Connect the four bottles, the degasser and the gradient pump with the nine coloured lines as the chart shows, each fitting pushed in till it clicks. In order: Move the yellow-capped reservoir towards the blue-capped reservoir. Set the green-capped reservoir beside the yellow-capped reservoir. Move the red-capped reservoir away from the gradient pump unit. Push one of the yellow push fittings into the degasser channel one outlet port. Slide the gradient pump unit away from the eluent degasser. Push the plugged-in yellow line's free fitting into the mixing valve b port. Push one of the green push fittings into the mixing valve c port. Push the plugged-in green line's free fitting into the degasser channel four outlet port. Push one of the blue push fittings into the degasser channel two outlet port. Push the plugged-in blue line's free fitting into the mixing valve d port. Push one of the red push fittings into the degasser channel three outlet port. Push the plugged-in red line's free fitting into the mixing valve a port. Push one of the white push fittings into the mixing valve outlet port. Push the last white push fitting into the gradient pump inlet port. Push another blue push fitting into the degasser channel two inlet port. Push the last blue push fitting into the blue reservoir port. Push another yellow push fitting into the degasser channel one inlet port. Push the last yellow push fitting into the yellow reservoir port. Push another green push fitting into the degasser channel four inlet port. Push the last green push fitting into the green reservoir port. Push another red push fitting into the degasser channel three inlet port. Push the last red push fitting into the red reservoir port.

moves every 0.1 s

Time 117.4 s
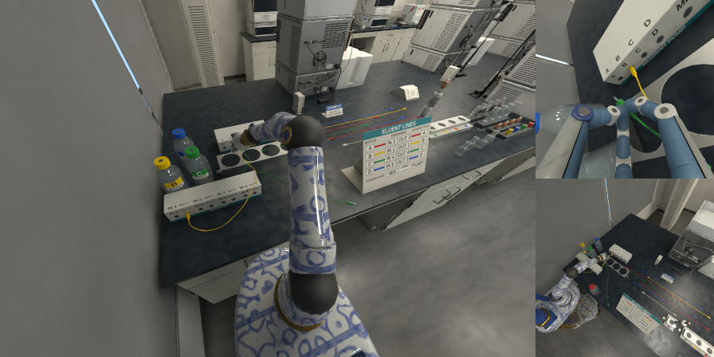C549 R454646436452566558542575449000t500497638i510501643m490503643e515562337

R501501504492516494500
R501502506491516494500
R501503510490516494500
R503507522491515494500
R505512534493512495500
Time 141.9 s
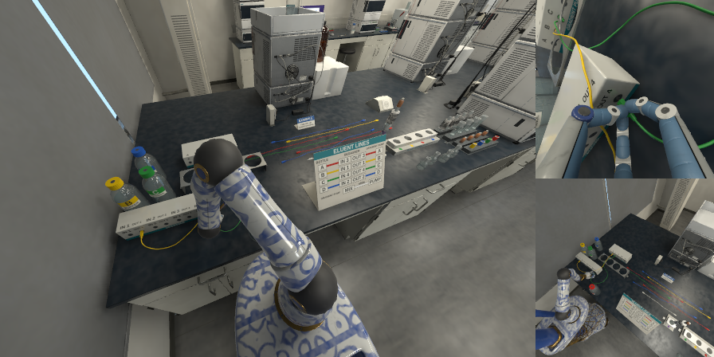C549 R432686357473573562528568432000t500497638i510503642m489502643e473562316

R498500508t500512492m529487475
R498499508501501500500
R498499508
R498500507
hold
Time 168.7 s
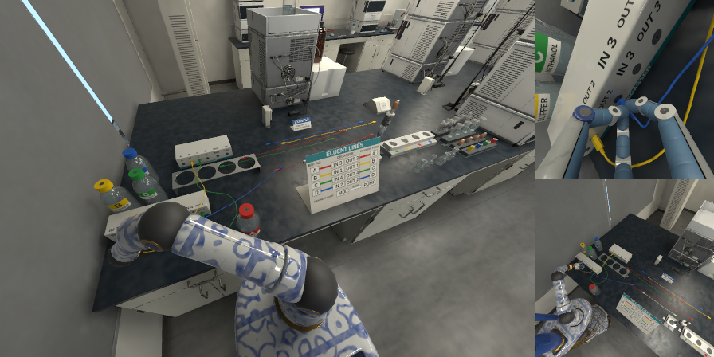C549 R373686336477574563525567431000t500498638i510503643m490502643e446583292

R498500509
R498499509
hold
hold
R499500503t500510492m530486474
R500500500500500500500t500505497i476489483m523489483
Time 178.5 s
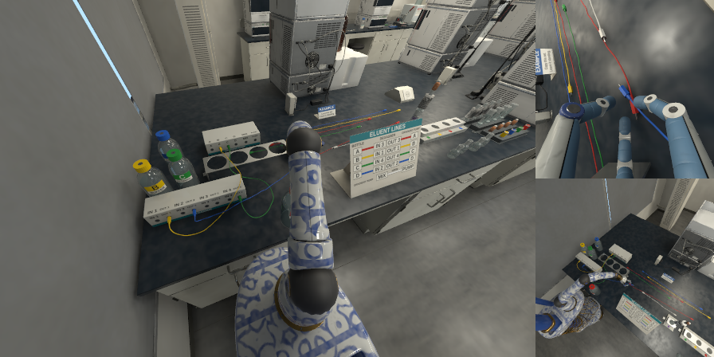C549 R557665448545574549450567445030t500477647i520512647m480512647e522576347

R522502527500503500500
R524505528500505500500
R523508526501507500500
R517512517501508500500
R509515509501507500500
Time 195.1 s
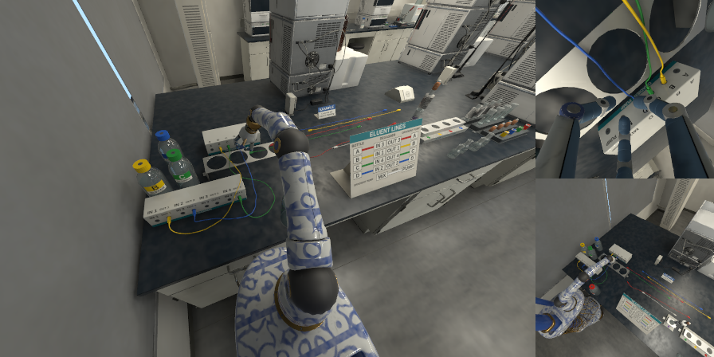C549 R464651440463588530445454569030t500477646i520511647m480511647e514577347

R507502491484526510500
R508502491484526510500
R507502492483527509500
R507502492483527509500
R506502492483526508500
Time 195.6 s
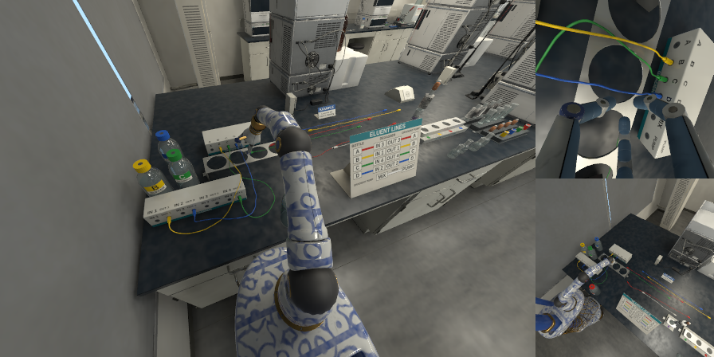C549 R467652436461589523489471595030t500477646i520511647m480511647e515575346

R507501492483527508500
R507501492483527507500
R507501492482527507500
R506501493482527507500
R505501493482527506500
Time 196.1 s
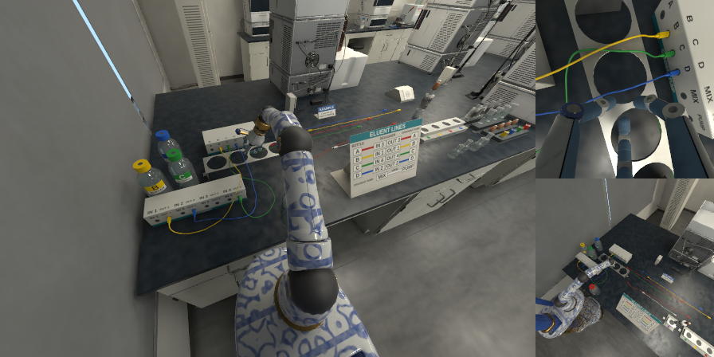C549 R471653431457589514544507590030t500477646i520511647m480511647e515575346

R506501493482526505500
R506501493482526505500
R506501493482527504500
R506500493482527504500
R506500492481527503500
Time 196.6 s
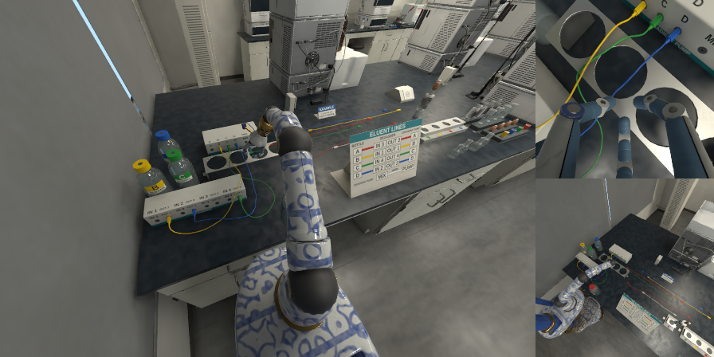C549 R474653428455589506578536551030t500477646i520511647m480511647e515575346

R508500491481526503500
R508500490483524502500
R510500489486521502500
R510500486490514501500
R512500484494508500500
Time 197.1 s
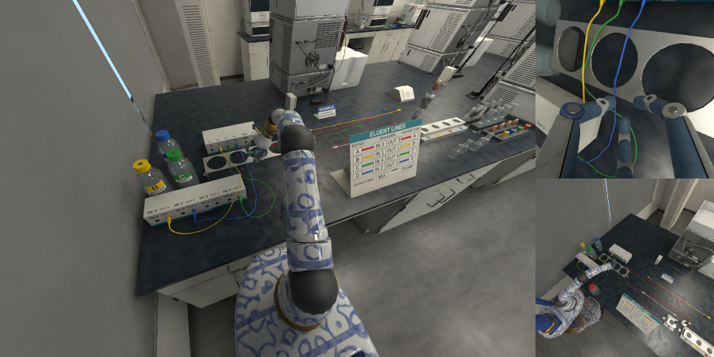C549 R479654422453588500588547505030t500477646i520511647m480511647e516572345

R510499487497503500500
R507500490
hold
hold
R500499500
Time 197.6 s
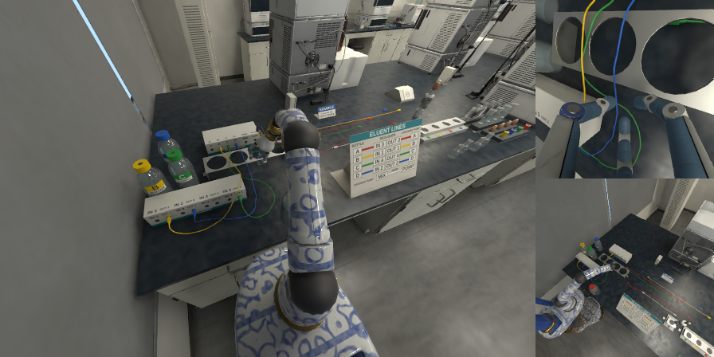C549 R482654417453588499588547502030t500477646i520511647m480511647e518568342

hold
hold
R500495500e504496500
R500488500e504488500
R501479500e501480500
R500474500e499476499
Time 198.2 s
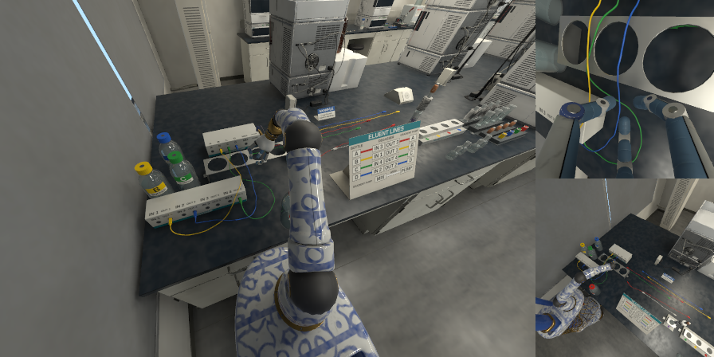C549 R482653417453588499588547502030t500477646i520511647m480511647e519568342

R500473500e500476499
R500475499e500477499
R500478499e500479500
R500480500e500480500
R500484500e500481502
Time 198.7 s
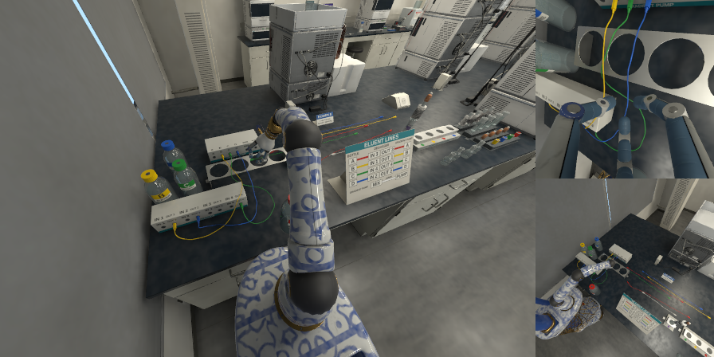C549 R482651417453588499588547502030t500477646i520511647m480511647e519567342

R500491500e500487502
hold
hold
hold
hold
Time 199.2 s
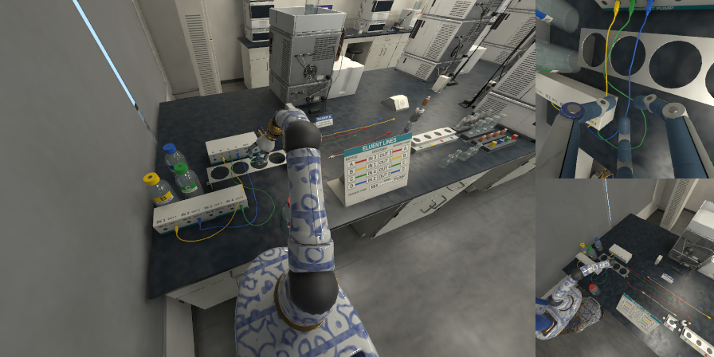C549 R482653417453588499588547502030t500477646i520511647m480511647e519568342

hold
B500498500
B499493500
B499485500
B498478500
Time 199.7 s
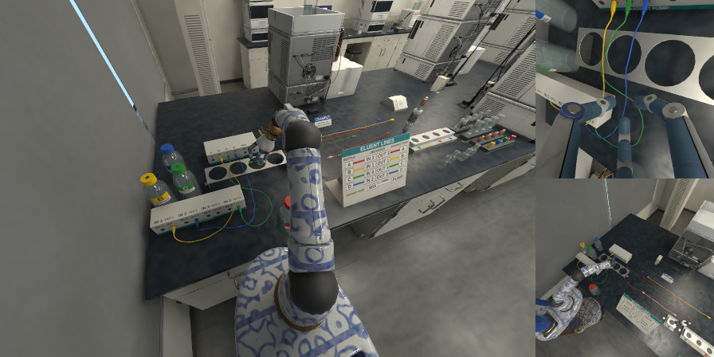C549 R482653417453588499588547502030t500477646i520511647m480511647e518568342

B497471500
B496465499
B496458499
B496454499
B496450500
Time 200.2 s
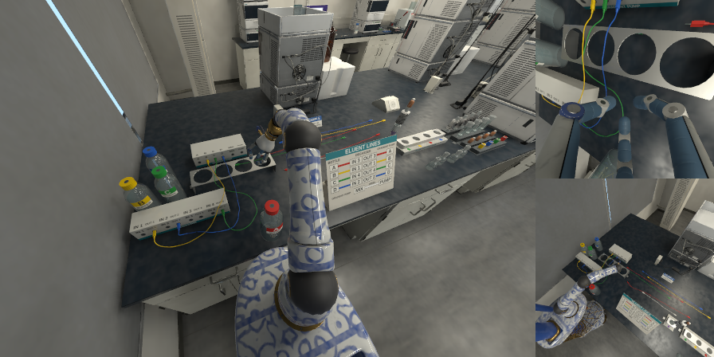C549 R482653417453588499588547502030t500477646i520511647m480511647e516568341

B495447500
B494444499
B494444499
B495444499
B495445499
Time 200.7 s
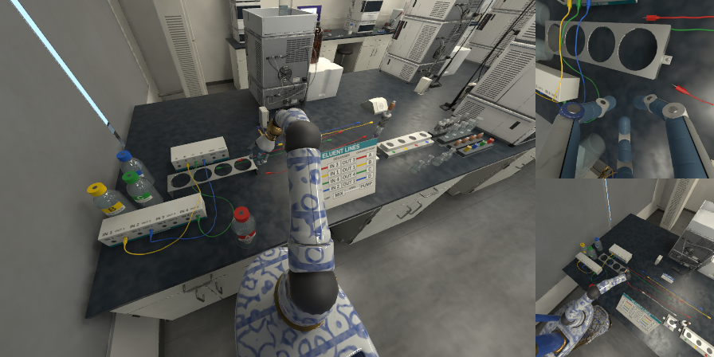C549 R482653417453588499588547502030t500477646i520511647m480511647e516568341

B495446500
B495449500
B495452499
B496458499
B497463500
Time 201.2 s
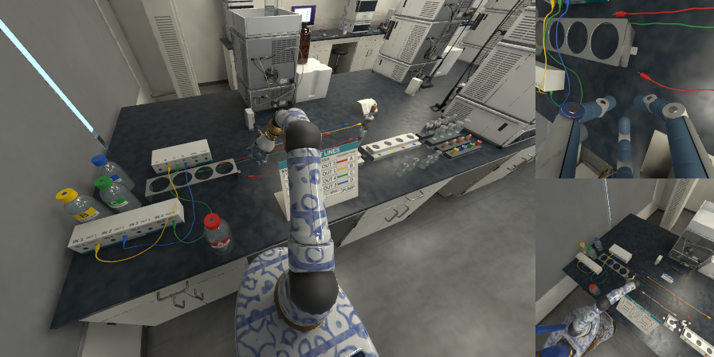C549 R482653417453588499588547502030t500477646i520511647m480511647e518568342

B497469500
B497476500
B498483499
B499490500
B502497500
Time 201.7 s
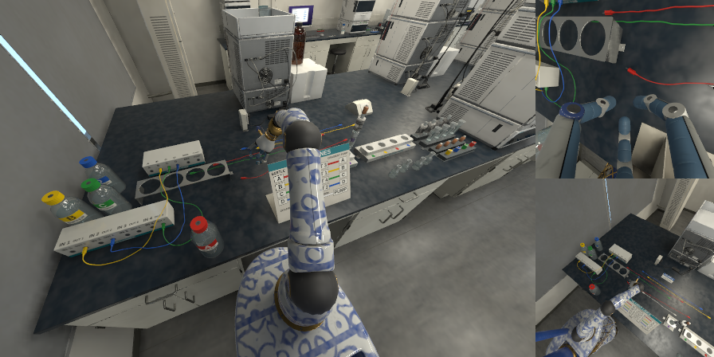C549 R482653417453588499588547502030t500477646i520511647m480511647e518568342

B509500500
B517500500
B519500500
B514500500
hold
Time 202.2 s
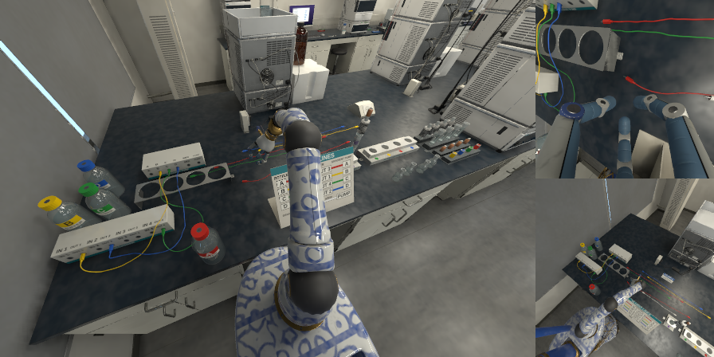C549 R482653417453588499588547502030t500477646i520511647m480511647e519568342

hold
hold
hold
hold
hold
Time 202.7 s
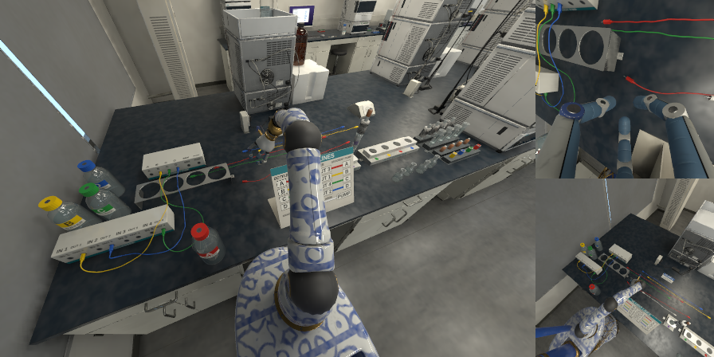C549 R482653417453588499588547502030t500477646i520511647m480511647e519568342

R499514500
R497530501
R495548502
R495557501
R494552500
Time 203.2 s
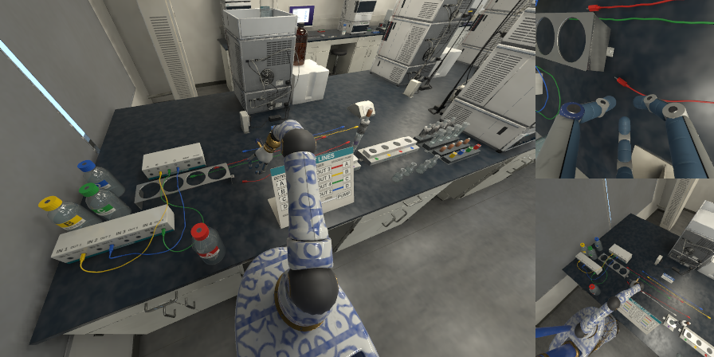C549 R480674417453588498588547502030t500477646i520511647m480511647e518577347

R493540500
R493526500
R495517500
R497508500
hold
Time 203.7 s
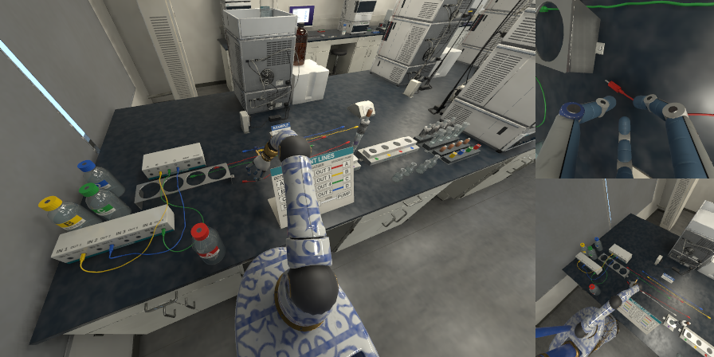C549 R477685418453588499588547502030t500477646i520511647m480511647e517585351

hold
hold
hold
R492500499
R483502499
R474507498500499500500
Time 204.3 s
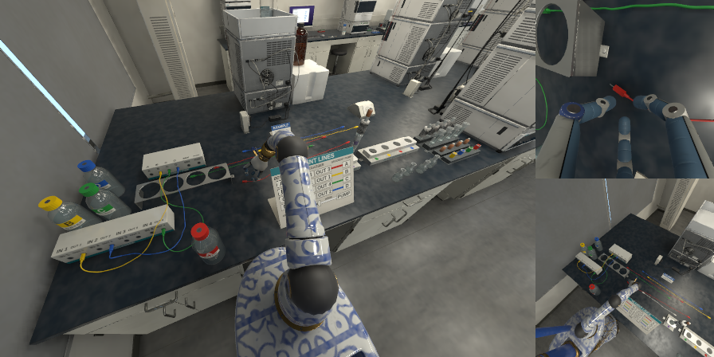C549 R474685417453588499588547502030t500477646i520511647m480511647e515585351

R472511498500498500500
R479516499500497500500
R489517500
R496516499
R499512499
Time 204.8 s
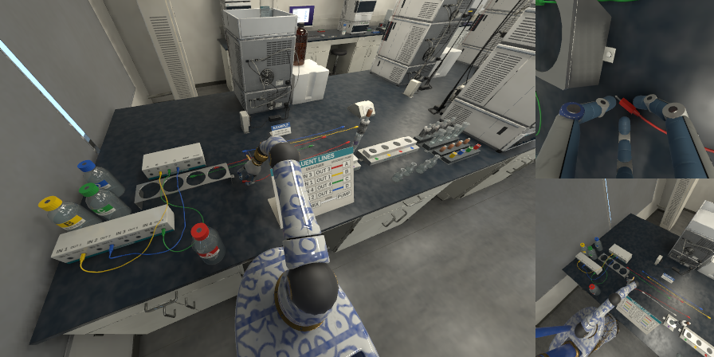C549 R465694417453588497588547505030t500477646i520511647m480511647e510592352

R500508500
R500505501
hold
hold
Rt500502500i498500501m502501501
Rt500503499i497499499m504500499
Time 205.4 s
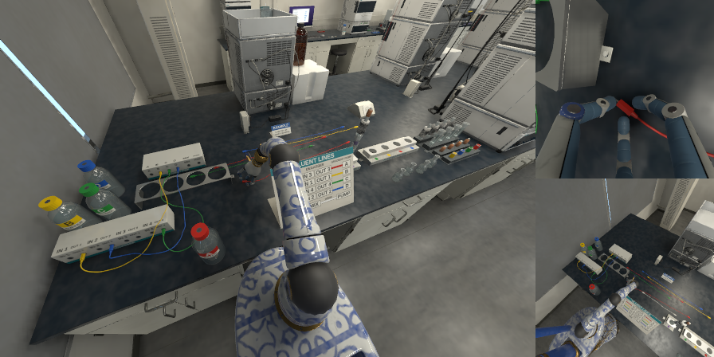C549 R465695417453588498588547505027t500478646i518510646m481509646e510594353

Rt500512495i485492493m515493493
Rt500521490i474486484m526487484
Rt500522488i474485482m526486482
Rt500513494i481491488m519491488
Rt500491505i501504502m499504502
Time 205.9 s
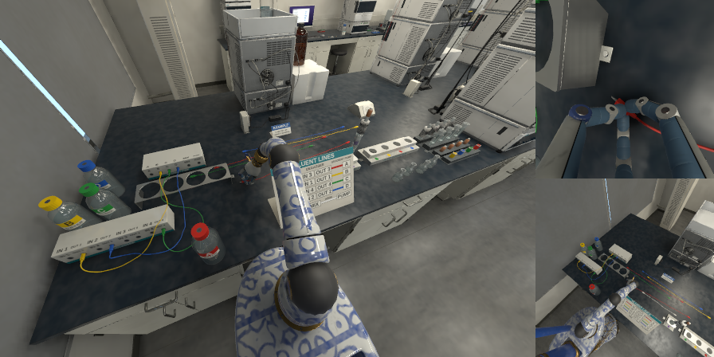C549 R465695417453588498588547505002t500494639i510503643m489503642e510594353

R500501500t500501501i487496493m512496494
Rt500510494i476489482m524489483
Rt500516490i474488480m525488481
Rt500516489i473487477m527487478
Rt500515490i470486475m529486475
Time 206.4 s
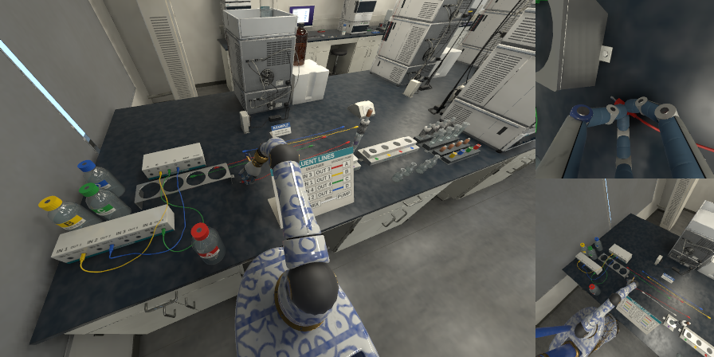C549 R465695417453588498588547505001t500496639i510502643m490503643e510594353

R500502499i470486474
hold
Rt500511493m529486474
hold
R500502500
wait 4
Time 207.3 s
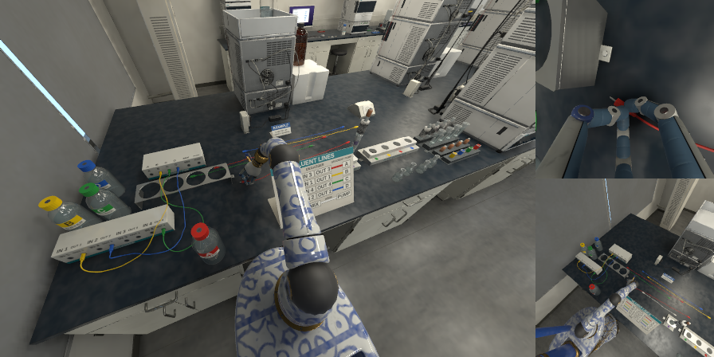C549 R465696417453588498588547505000t500498637i510502643m490503643e510594353

Re487501498
R499502499e480501497
Re480501496
Re479504497
R500499500
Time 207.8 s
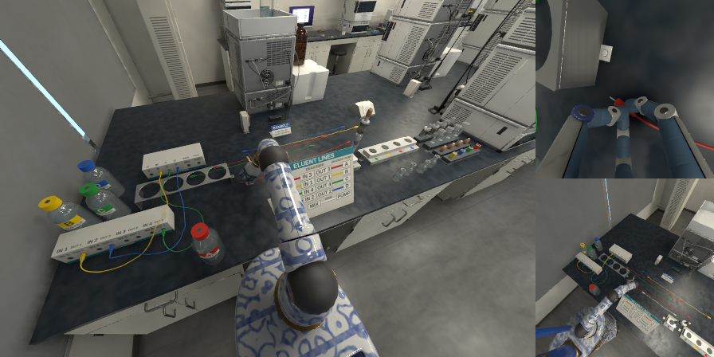C549 R465696417453588498588547505000t500498637i510502643m490503643e502595352

R500495500
R500487501500500501500
R500480501
R500475501500501503500
R500470501500503504500
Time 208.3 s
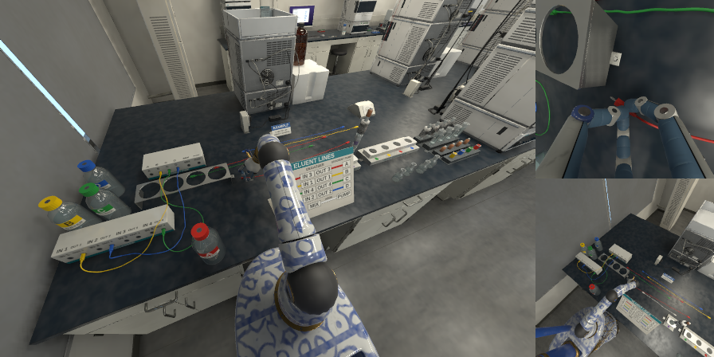C549 R465687417450587499587550504000t500498637i510502643m490503643e502590350

R500464501500504506500
R499459502500504507500
R499453502500504509500
R498448502501505511500
R498443502502507513500
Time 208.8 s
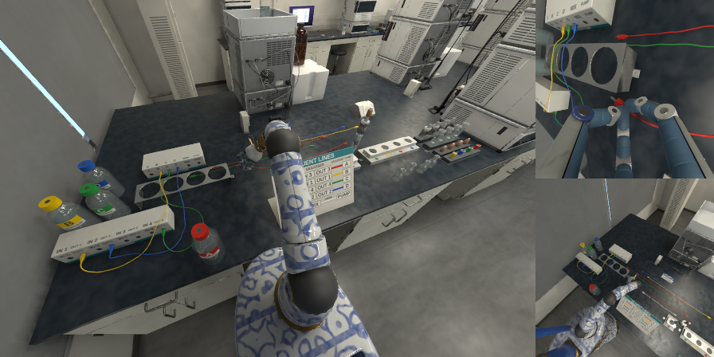C549 R463662419437578505578563497000t500498637i510502643m490503643e507576345

R497438502502508514500
R496432503502508515500
R496427503503508517500
R495424503504509519500e513470477
R495424503504510519500
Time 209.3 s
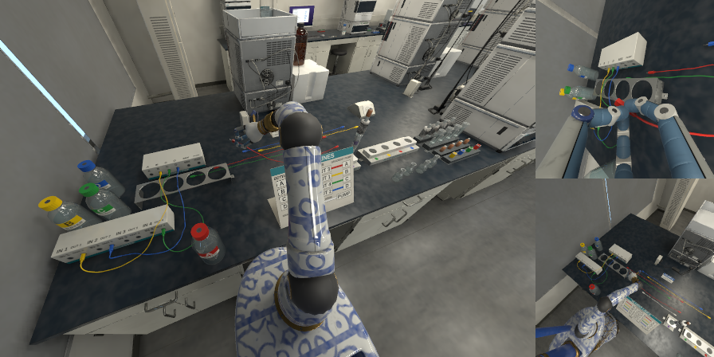C549 R461624421419555521555583490000t500498637i510502643m490503643e515558334

R494424503505511520500
R494424502506511520500
R494424502507510519500
R493425502507510519500
R493424503507510518500
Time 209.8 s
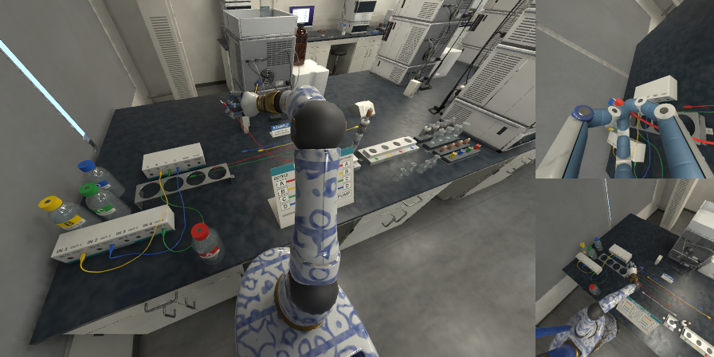C549 R457587423412526540525597492000t500498637i510502643m490503643e520545320

R493424502507509517500
R494424501507509515500
R494424501507508513500
R494427498506507511500
R492433494505507509500
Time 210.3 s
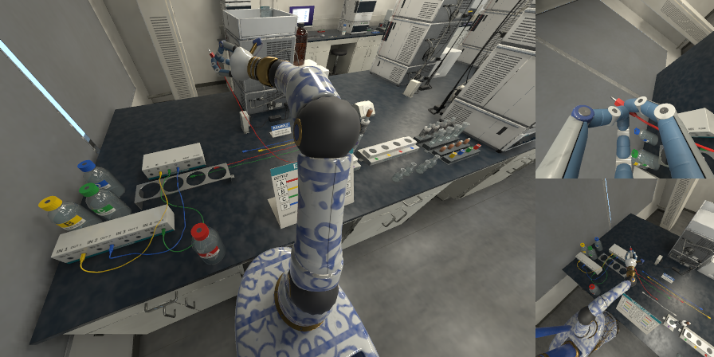C549 R454543423417497556498600502000t500498637i510502643m490503643e520539309

R491439488504506506500
R491446483502505504500
R490454478500504501500
R488462473499504499500
R485472468497503497500
